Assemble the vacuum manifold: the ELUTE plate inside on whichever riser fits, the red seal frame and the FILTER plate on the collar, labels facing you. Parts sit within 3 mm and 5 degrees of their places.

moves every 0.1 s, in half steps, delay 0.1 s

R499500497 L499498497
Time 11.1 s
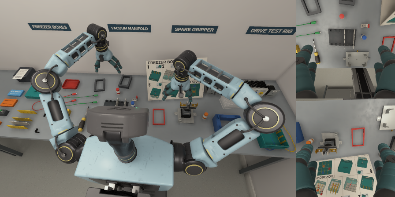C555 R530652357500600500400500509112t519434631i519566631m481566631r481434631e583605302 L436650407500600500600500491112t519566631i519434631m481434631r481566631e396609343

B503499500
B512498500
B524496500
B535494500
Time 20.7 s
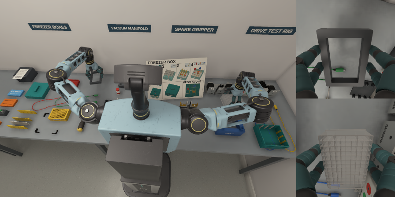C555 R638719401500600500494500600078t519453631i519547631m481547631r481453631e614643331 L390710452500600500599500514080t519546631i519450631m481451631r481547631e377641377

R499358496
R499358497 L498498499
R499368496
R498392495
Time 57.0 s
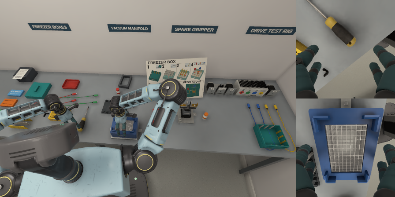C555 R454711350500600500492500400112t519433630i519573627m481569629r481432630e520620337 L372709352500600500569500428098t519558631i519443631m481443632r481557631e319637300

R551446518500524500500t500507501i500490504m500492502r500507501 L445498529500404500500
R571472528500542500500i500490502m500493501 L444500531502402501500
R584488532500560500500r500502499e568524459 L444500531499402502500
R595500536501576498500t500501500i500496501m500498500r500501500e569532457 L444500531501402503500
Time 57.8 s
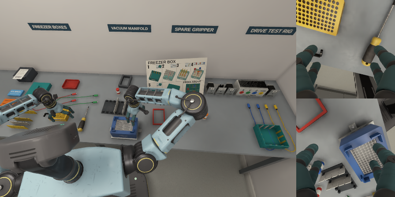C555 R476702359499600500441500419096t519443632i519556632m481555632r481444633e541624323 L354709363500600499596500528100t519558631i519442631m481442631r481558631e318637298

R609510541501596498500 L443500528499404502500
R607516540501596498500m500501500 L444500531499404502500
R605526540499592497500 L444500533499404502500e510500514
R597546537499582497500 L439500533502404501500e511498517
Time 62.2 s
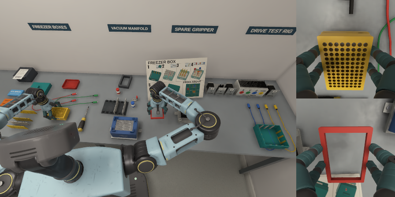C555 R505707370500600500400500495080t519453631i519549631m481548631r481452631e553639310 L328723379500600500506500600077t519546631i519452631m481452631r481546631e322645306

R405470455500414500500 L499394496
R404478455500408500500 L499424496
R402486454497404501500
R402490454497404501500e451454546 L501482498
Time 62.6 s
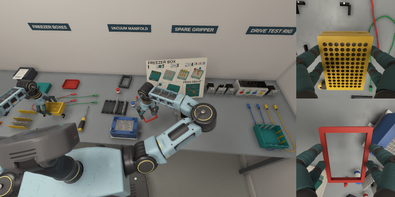C555 R490703363501600501413501451080t519453631i519549631m481548631r481452631e548631315 L328707379500600500506500600077t519546631i519452631m481452631r481546631e321639303

R402492454497402501500e446460549 Le506492506
R402492454499402502500
R402494454499404502500
R404498455499412502500
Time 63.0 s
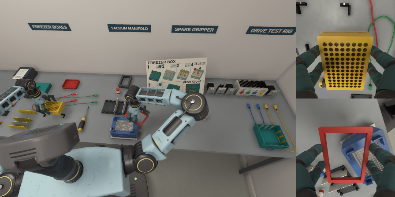C555 R474702357501600500450501413080t519453631i519549631m481548631r481452631e540623323 L328706379500600500506500600077t519546631i519452631m481452631r481546631e321637303

R405506457499424502500
R418518462499444502500
R440532472499466504500e445498542
R464534481e463508531
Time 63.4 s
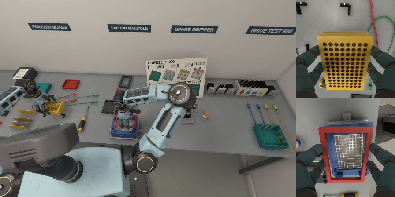C555 R459703351502600500489501401080t519453631i519549631m481548631r481452632e528617331 L328706379500600500506500600077t519546631i519452631m481452631r481546631e321637303

Re483510517
hold
hold
R501500498500500500500
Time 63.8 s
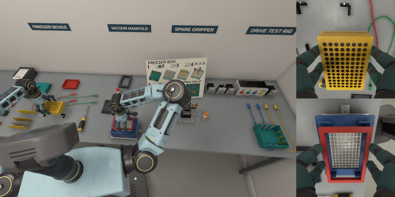C555 R456707349500600500493500400080t519453631i519549631m481548631r481452631e523618335 L328706379500600500506500600077t519546631i519452631m481452631r481546631e321637303

hold
hold
R503502499
R504506499501500503500
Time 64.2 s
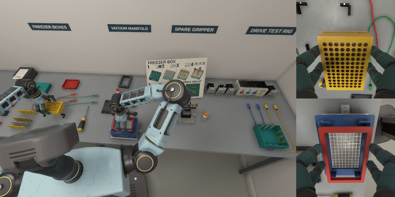C555 R456707349501600500493500400080t519453631i519549631m481548631r481452631e523618335 L328706379500600500506500600077t519546631i519452631m481452631r481546631e321637303

R504514499
R503518499
R501522498
R501522498
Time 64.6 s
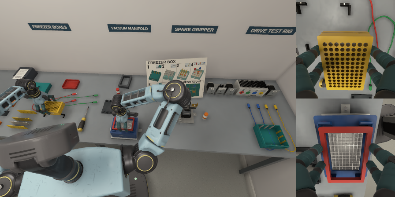C555 R456709349499600500493500400080t519453631i519549631m481548631r481452631e523619335 L328706379500600500506500600077t519546631i519452631m481452631r481546631e321637303

R501522498
R501522498
R501518498
R503514499
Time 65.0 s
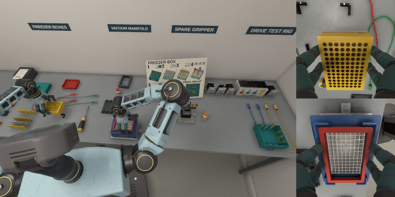C555 R456713349499600500493500400080t519453631i519549631m481548631r481452631e522620336 L328706379500600500506500600077t519546631i519452631m481452631r481546631e321637303

hold
hold
hold
hold
Rt500507500i500489500m500490500r500510500 L522498493
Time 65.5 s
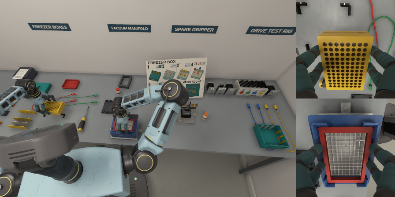C555 R456714349500600500493500400080t519453631i519549631m481548631r481452631e522620337 L328706379500600500506500600077t519546631i519452631m481452631r481546631e321637303

R501500498t500499500i500499500m500499500r500499500 L546496489
R501498498t500498500i500502500m500502500r500498500 L583492481
R501492498t500496500i500504500m500504500r500496500 L611488474
R503472499t500490500i500510500m500510500r500490500 L632486469
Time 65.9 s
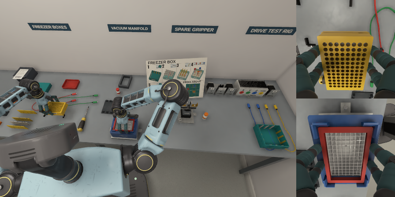C555 R456714349500600500493500400084t519450631i519550631m481550631r481450631e522620337 L336706377500600500506500600077t519546631i519452631m481452631r481546631e321636303

R505452498t500490500i500510500m500510500r500490500e519492483 L644486465
R513432498t500493500i500506500m500506500r500493500e533490474 L651486463
R525428502t500498500r500498500 L656486462
R548444509 L658486463
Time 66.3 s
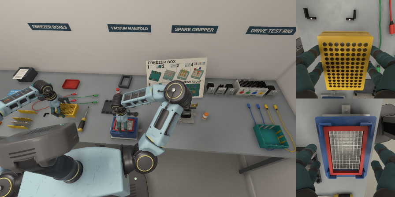C555 R457706350499600501493501400103t519440631i519559631m481559631r481441631e524619334 L358704372500600500506500600077t519546631i519452631m481452631r481546631e323633304

R574466514 L656486462499502497500e553474542
R605488521 L656486462
R629502525 L656486462
R645510529 L656486462
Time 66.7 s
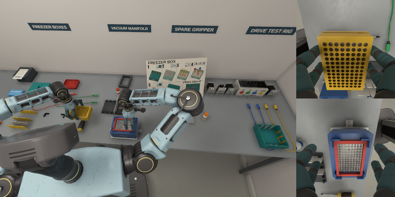C555 R469700352499600500493500400103t519441631i519559631m481559631r481441631e536621326 L383702366500600500507500600077t519546631i519452631m481452631r481546631e331629310

R651514529e597620407 L655488464
R649518528 L653488464500502500500
R638520524 L653488464
R612522519 L651486463
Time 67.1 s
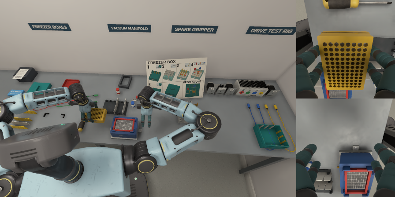C555 R493702357498600500493500400102t519441631i519559631m481559631r481441631e552639311 L408700360500600500507500600077t519546631i519452631m481452631r481546631e344626318

R583520513499500496500 L650486462
R549514507 L640488465
R525506502 L629492468
L615500471
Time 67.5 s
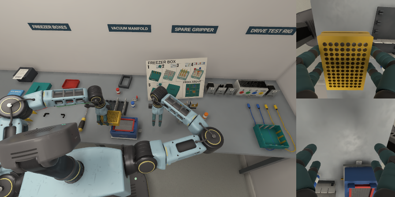C555 R507706359498600500493500400102t519441631i519559631m481559631r481441631e556655301 L432698354499600500508500600077t519546631i519452631m481452631r481546631e362624324

L601508474
L575524480
L547532487e547514504
L522528493
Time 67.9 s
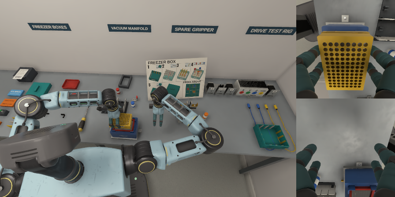C555 R507706359499600500493500400102t519441631i519559631m481559631r481441631e557656301 L449701350499600500508501600077t519546631i519452631m481452631r481546631e378627326

hold
L501504496
hold
hold
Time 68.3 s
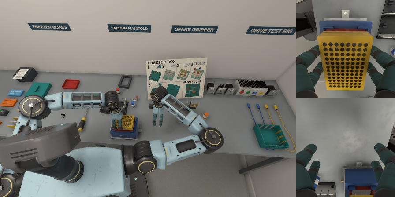C555 R507706359500600500493500400102t519441631i519559631m481559631r481441631e557656301 L450703350500600500508500600077t519546631i519452631m481452631r481546631e380627326

hold
L496502499501500498500
L496506499
L496514499
L496518499
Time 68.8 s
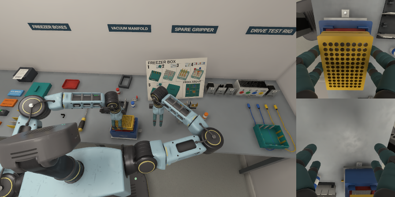C555 R507706359499600500493500400102t519441631i519559631m481559631r481441631e557656301 L450704350501600500508500600077t519546631i519452631m481452631r481546631e379627326

L499522497
L499520497
L499516497
L497512497
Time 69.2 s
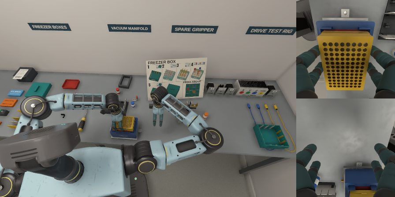C555 R507706360499600500493500400102t519441631i519559631m481559631r481441631e557656301 L450707350501600500508500600077t519546631i519452631m481452631r481546631e380629327

hold
hold
L499500497
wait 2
Lt500493500i500512500m500511500r500490500
L499498497t499500500i500499500m500501500r500500501
L499496497t500502500i500498500m500498500r500502500
L499490497t500504500i500496500m500496500r500504500
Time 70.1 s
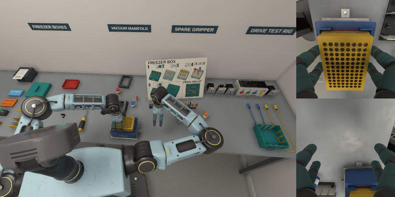C555 R507706359499600500493500400102t519441631i519559631m481559631r481441631e557656301 L450708350501600500508500600080t518547631i519451631m481451631r481547631e380630327

L498472499t500511500i500490500m500490500r500510500
L496452499t500503500i500498500m500497500r500503500
L489432494t500511500i500489500m500488500r500512500
L478420490t500509500m500492500
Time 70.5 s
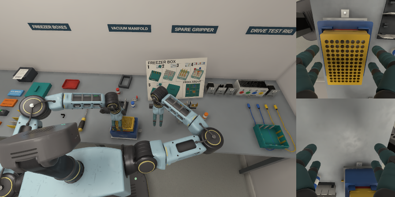C555 R507706360499600500493500400102t519441631i519559631m481559631r481441631e557656301 L450704350501600500507500600093t518554631i519445631m481445631r481554632e379628327

L458426481t500508500
L435438474
L407450464
L386456457
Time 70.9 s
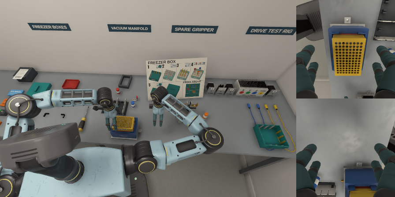C555 R507706359499600500493500400102t519441631i519559631m481559631r481441631e557656301 L443692348501600500508500600110t518563631i519437631m481437631r481563631e372622324

L377458452
L381462453
L402470459497500501500
L426478469
